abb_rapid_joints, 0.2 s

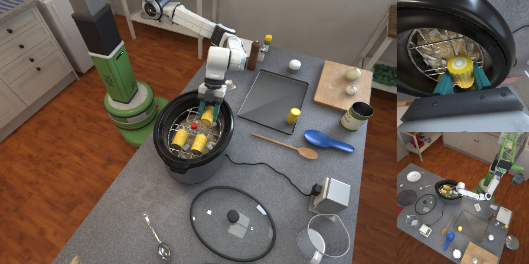R joints 5 77 64 76 -77 -85 14, 750 -471 189, 1 -45 -89, 100 1 0, 45. Torso joints 456. Base. Camera 916 -1010 886, -21 53 -82, 94 33 -3
MoveAbsJ [4.8,76.8,64.4,76.0,-76.5,-84.6,14.3], vmax, fine, tool0;
g_MoveTo 45.3;
Set_torso [456.4];
Set_base [0.0,0.0,0.0];

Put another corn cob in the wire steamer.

MoveAbsJ [4.8,76.3,64.7,76.0,-76.1,-84.2,14.4], vmax, fine, tool0;
g_MoveTo 39.8;
Set_base [-0.1,-0.1,0.0];
